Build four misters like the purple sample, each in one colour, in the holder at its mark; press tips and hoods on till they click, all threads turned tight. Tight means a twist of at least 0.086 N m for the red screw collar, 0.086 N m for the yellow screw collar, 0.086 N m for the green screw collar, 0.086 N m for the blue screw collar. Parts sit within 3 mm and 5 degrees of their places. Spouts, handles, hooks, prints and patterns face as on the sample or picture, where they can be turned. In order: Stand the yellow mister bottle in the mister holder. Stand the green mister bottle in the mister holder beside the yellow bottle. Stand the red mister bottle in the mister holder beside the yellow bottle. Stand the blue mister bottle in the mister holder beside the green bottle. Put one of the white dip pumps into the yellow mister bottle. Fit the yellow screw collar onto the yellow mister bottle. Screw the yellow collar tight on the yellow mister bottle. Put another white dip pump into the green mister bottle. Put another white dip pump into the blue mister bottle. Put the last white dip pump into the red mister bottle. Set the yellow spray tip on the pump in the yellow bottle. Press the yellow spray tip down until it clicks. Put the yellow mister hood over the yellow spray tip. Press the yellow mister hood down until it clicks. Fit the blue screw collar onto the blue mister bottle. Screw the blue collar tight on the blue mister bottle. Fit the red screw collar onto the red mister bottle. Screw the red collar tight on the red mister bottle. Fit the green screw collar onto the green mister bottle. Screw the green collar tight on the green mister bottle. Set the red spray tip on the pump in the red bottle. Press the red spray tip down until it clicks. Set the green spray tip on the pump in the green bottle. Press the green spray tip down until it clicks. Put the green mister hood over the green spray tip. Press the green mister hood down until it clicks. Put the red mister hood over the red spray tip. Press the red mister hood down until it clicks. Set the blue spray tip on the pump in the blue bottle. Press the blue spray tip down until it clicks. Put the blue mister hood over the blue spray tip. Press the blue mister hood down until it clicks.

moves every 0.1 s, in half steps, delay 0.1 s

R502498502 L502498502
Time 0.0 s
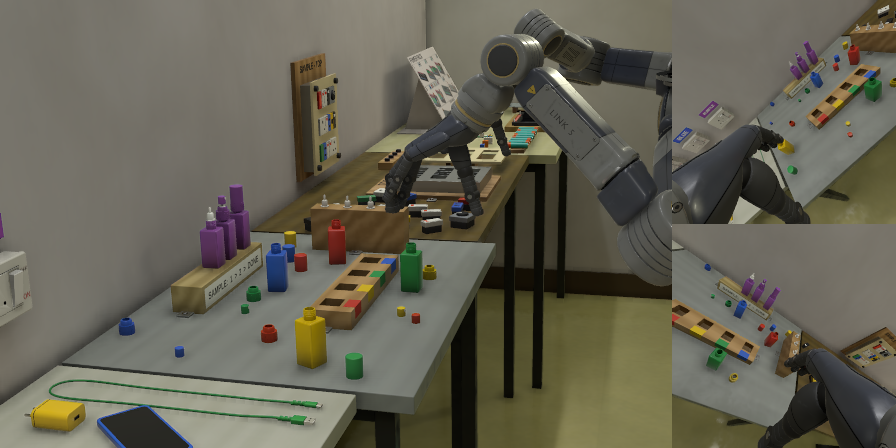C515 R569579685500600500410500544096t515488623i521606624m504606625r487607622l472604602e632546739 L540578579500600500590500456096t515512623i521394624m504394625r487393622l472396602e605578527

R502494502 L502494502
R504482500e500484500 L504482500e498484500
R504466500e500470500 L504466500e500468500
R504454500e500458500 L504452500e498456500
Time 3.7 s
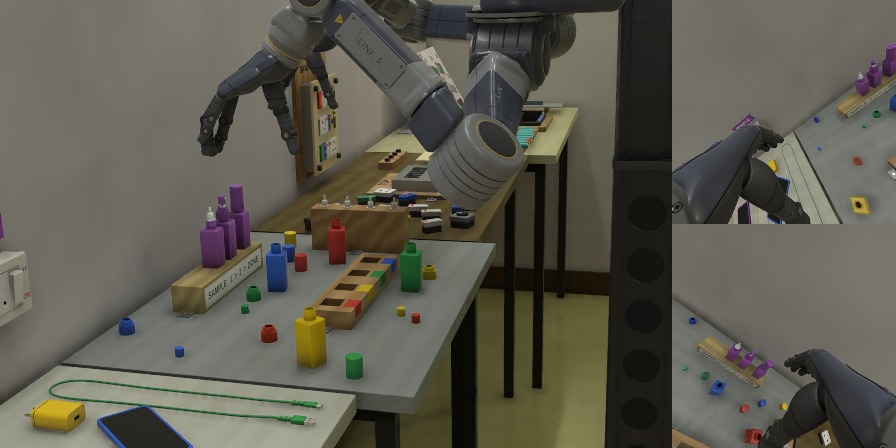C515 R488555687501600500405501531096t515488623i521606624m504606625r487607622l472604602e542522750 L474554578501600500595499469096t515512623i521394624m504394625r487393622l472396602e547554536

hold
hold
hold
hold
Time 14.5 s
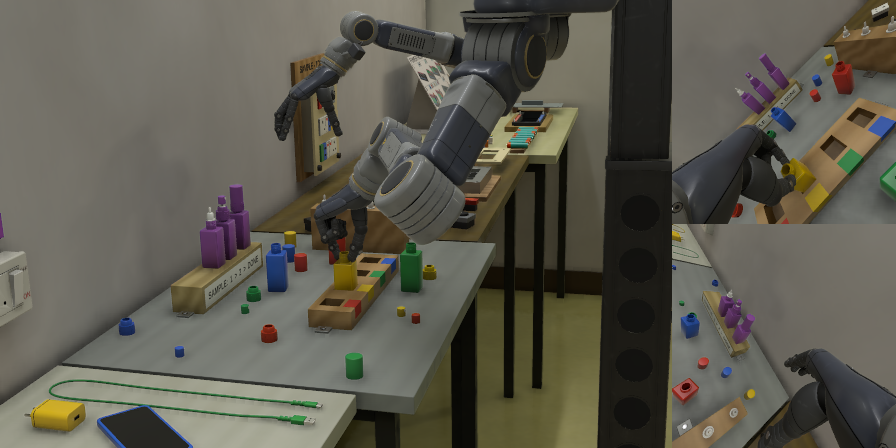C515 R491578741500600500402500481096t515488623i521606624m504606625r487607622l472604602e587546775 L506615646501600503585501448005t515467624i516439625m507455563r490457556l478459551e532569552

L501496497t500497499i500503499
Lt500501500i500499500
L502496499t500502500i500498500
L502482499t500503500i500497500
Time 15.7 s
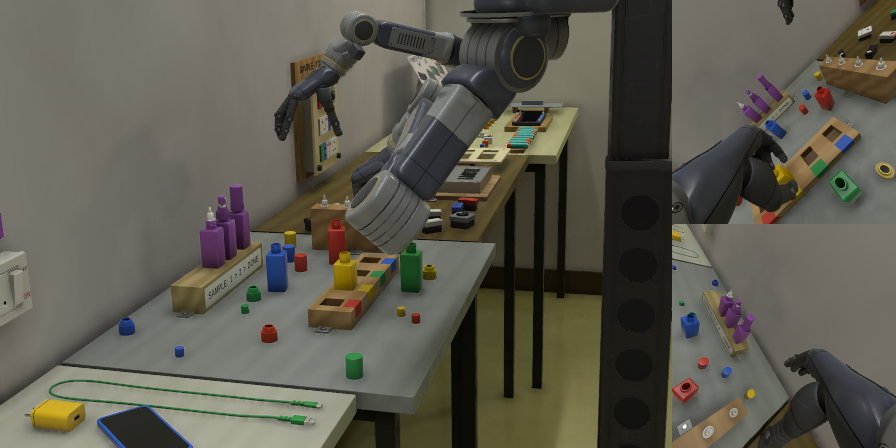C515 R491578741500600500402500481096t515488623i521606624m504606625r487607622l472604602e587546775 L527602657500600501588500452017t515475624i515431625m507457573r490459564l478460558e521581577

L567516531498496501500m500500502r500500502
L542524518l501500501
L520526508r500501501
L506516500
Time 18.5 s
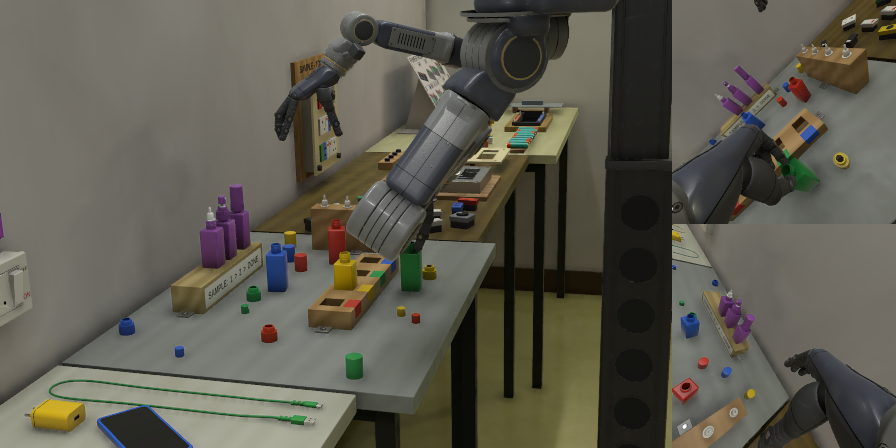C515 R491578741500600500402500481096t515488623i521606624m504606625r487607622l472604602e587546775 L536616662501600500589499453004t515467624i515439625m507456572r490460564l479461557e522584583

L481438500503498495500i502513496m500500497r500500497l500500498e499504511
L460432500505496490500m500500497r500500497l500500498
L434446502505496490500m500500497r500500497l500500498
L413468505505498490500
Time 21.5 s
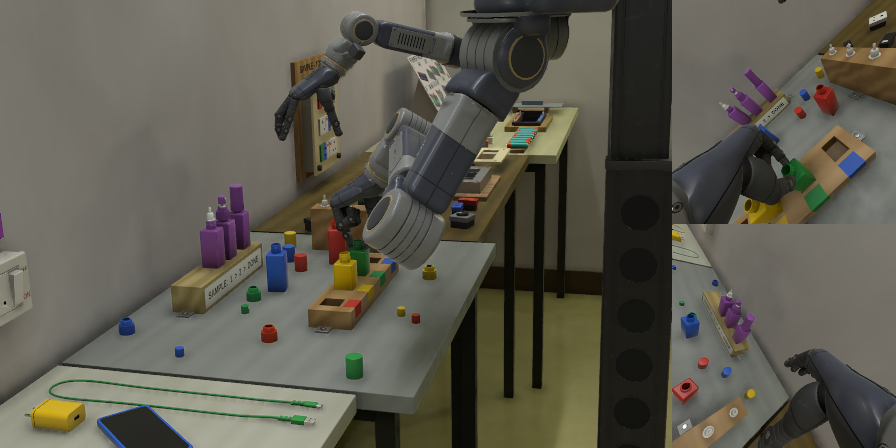C515 R491578741500600500402500481096t515488623i521606624m504606625r487607622l472604602e587546775 L513615666500600502588501453005t515467624i516439626m507455563r490457556l478458551e528586576

L501494497t500502500i500498500
L502478499t500503500i500497500
L499458504t500504500i499496500
L495450529t500506500i499494500m500500502r500502504l500502504e465494553
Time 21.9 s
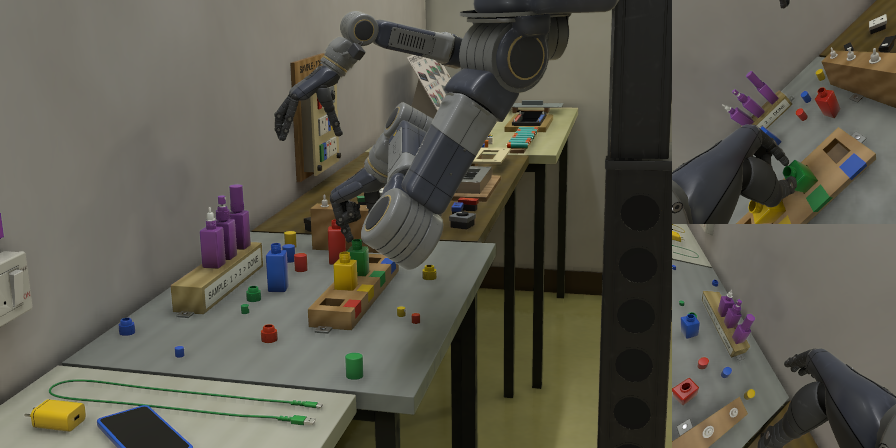C515 R491578741500600500402500481096t515488623i521606624m504606625r487607622l472604602e587546775 L513611666500600502588501453010t515470624i515436626m507455563r490457556l478458551e528586577

L489450556498500501500m499501507r500501504l500501503e449488583
L482460581m499501505r500502507l501502505e445480604
L479472597m500502505r500500504l501501503e448470607
L479484605500500500500m500501504r500500503l500500503e460466603
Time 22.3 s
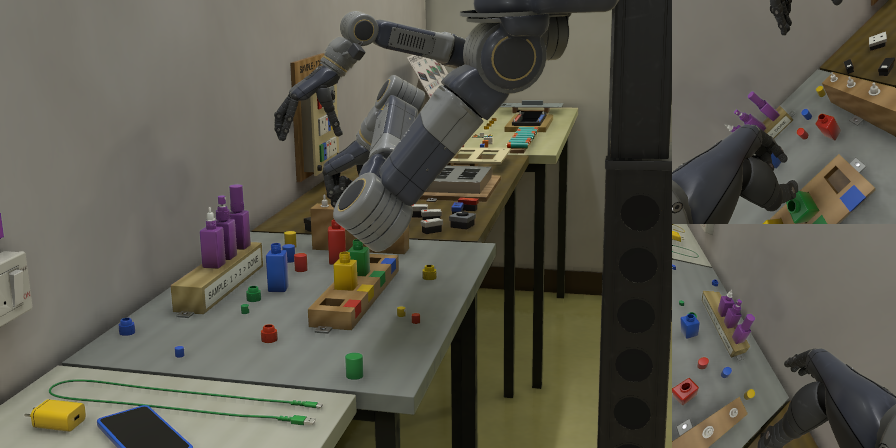C515 R491578741500600500402500481096t515488623i521606624m504606625r487607622l472604602e587546775 L509602680500600501588500453017t515475624i515430626m506457569r490459562l478460555e518583593

L479494605r500500502l500500503e472464597
L480506601501500502500m500500502r500501503l500500502
L480518588501500502500m500499502r500500502
L487530557r500500501l501500501
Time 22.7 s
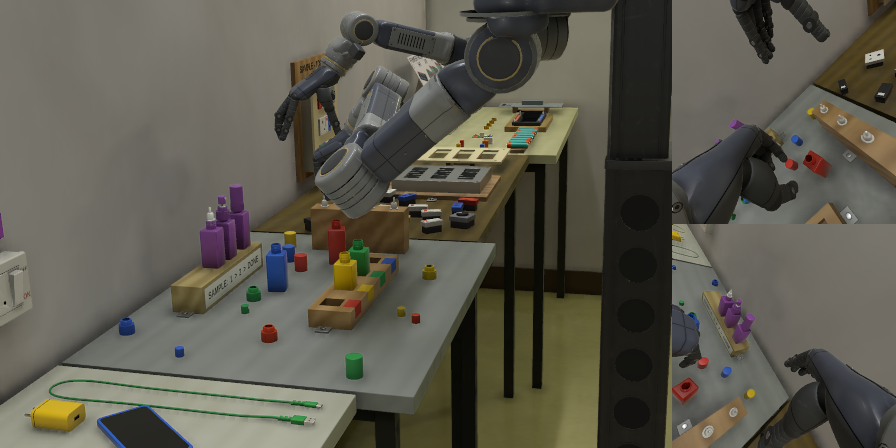C515 R491578741500600500402500481096t515488623i521606624m504606625r487607622l472604602e587546775 L504602703500600500588499453017t515476624i515430626m506458572r490460565l478460558e511576615

L494534527
L498522507m500499501l500501501
L499508498
hold
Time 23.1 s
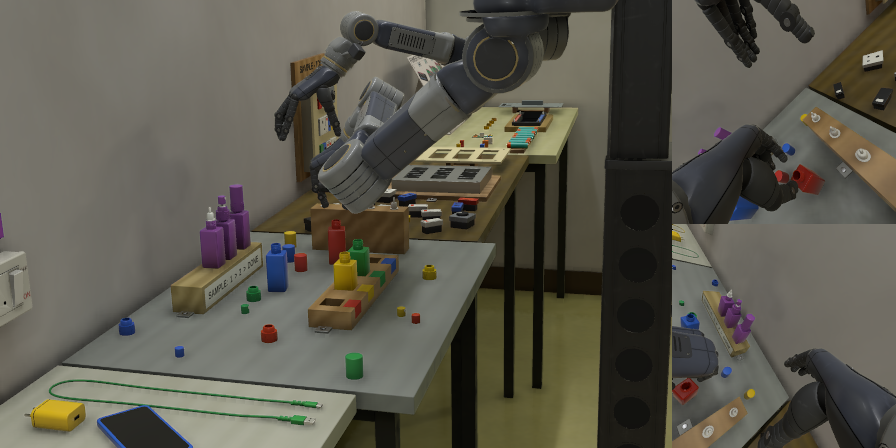C515 R491578741500600500402500481096t515488623i521606624m504606625r487607622l472604602e587546775 L503607709500600500588500453017t515476624i515430626m507457574r490459566l479461559e512575621

hold
hold
hold
hold
L501498496
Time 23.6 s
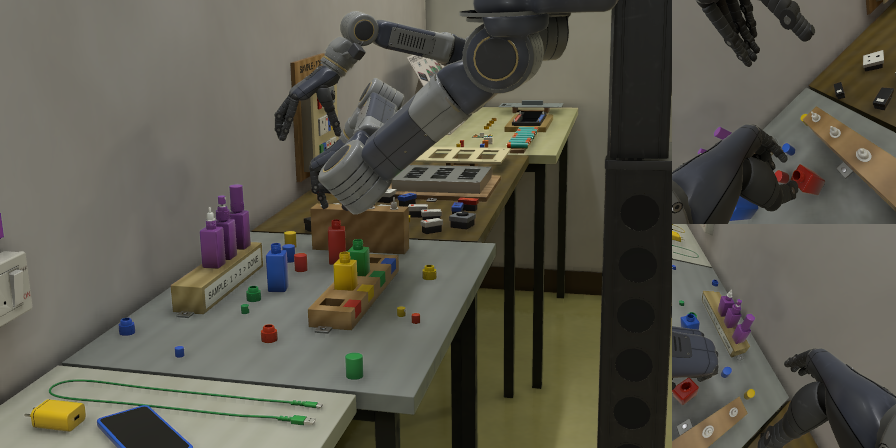C515 R491578741500600500402500481096t515488623i521606624m504606625r487607622l472604602e587546775 L503608709500600500589500453017t515476624i515430626m507456574r490459566l478461560e513576621

hold
hold
hold
L499512496
L498528494
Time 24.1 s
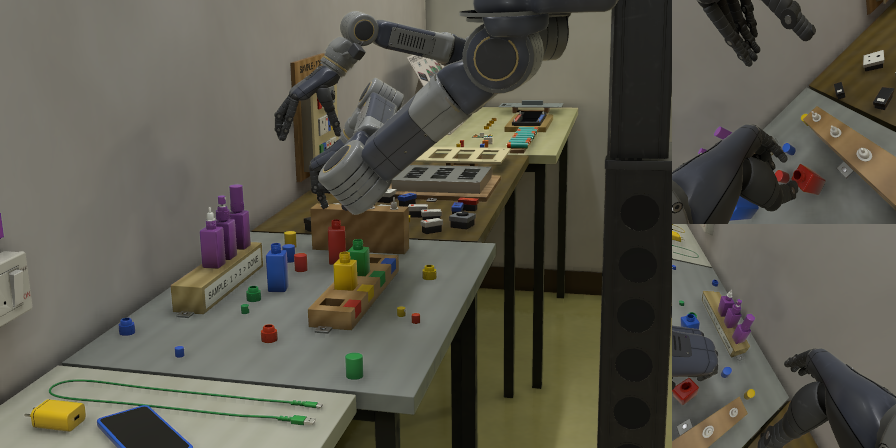C515 R491578741500600500402500481096t515488623i521606624m504606625r487607622l472604602e587546775 L503607709500600500589500453017t515476624i515430626m507456574r490459566l478461560e513576620

L500532494
L503530495e503504495
L501522497500500500500e501500497
L499514498
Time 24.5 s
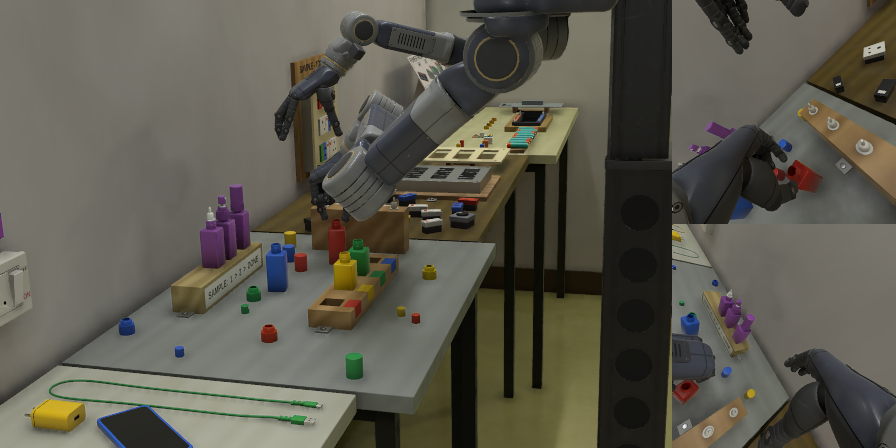C515 R491578741500600500402500481096t515488623i521606624m504606625r487607622l472604602e587546775 L502614708500600500588500453017t515476624i515430626m507456574r490459566l478461560e514578618

L502508499
hold
hold
hold
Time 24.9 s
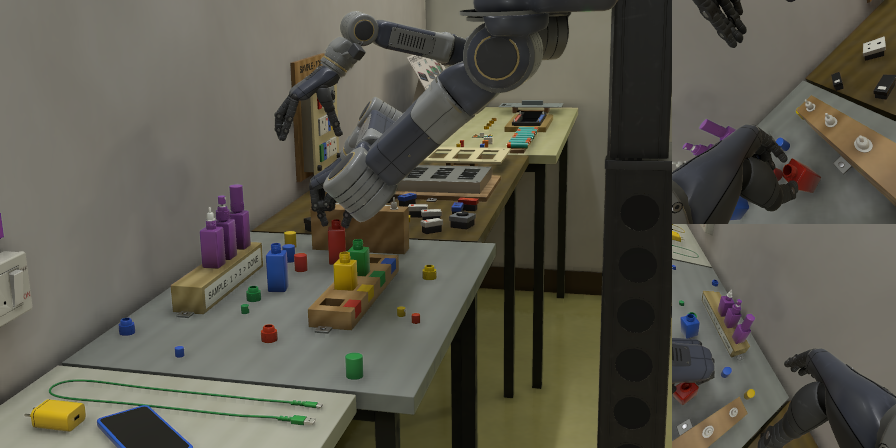C515 R491578741500600500402500481096t515488623i521606624m504606625r487607622l472604602e587546775 L502616708500600500589500454017t515476624i515430626m507456574r490459566l478461560e514578618

hold
Lt500492500i501510500
L504500501t500488500i501512500
Lt500497500i500505499
Lt501493498i501508497m500500498r500500499l501499498
Lt501488496i502513495m500500497r500500497
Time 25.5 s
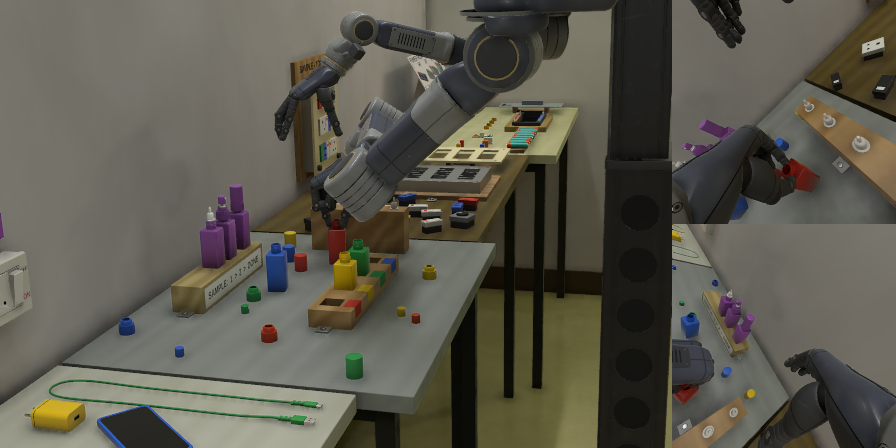C515 R491578741500600500402500481096t515488623i521606624m504606625r487607622l472604602e587546775 L503616708500600500589500454007t515469625i515438626m507456574r490459566l478461560e515578619

L501496497t501485496i502513496m500500497l501500497
L501476496t501487496m500500497r500500497l501500497
L501452491m500500497r500500497
L498432475499502498500i502513496m500500497r500500497l500500498
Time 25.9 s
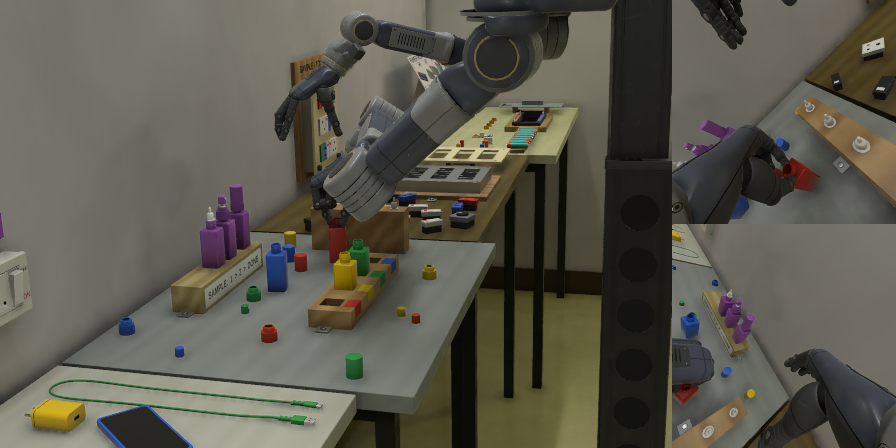C515 R491578741500600500402500481096t515488623i521606624m504606625r487607622l472604602e587546775 L503615708500600500589500454004t515467624i516440625m507456571r490459563l479461556e514578619

L497420457501506497500m500500497r500500497l500500498e477482474
L496422436503508497500e478486452
L497434419503510495500m500500497r500499497l500499498e486496437
L496446409501510496500e496504428
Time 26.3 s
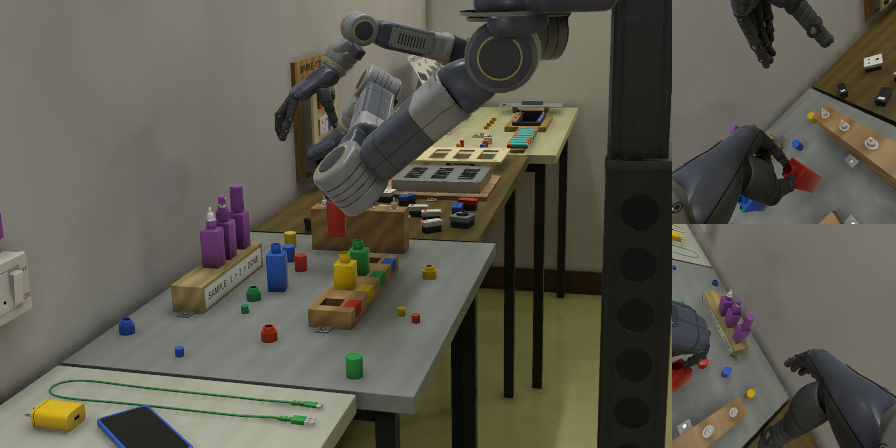C515 R491578741500600500402500481096t515488623i521606624m504606625r487607622l472604602e587546775 L502597698502600501586499450004t515467624i516440625m507456567r491460559l479460553e510575609

L494456403501510496500m500500497l500499498e504508421
L496466401503510495500r499499499e515512415
L497474398503510495500e526516412
L494480397503510495500e538518410
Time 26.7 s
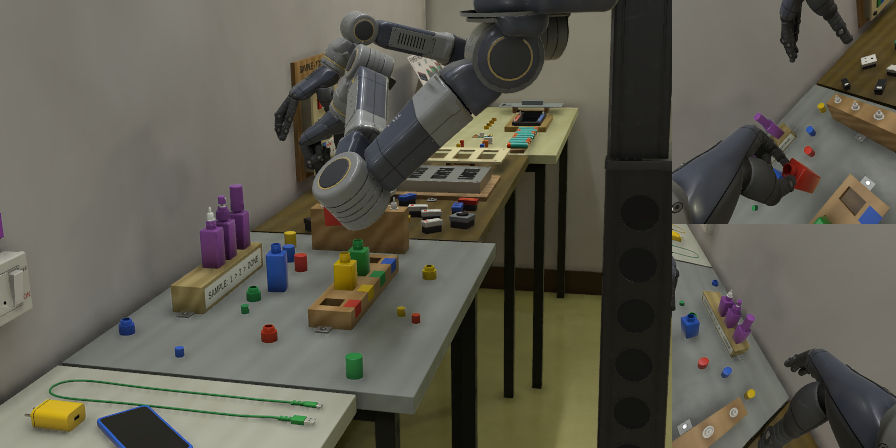C515 R491578741500600500402500481096t515488623i521606624m504606625r487607622l472604602e587546775 L501588677505600503582497443004t515467624i516440625m507456564r490458557l479459551e513578591

L494486395503510495500m500499499r500499499l500499499e550518413
L496492394503510495500
L496498396503510495500
L494504397501510496500
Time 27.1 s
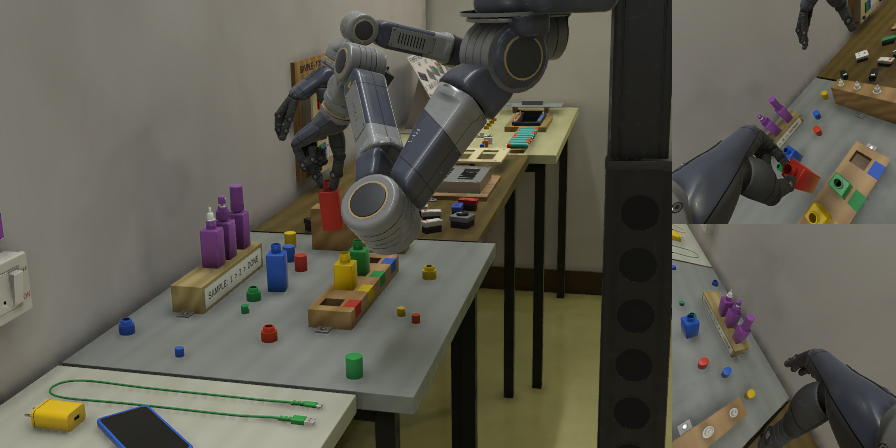C515 R491578741500600500402500481096t515488623i521606624m504606625r487607622l472604602e587546775 L500586657509600505578496438005t515467624i516440625m507455563r490457556l478458551e523582576

L494514397501510496500
L496528403503508495500e599526462
L497542413503508497500e600528478
L497556438e590530505
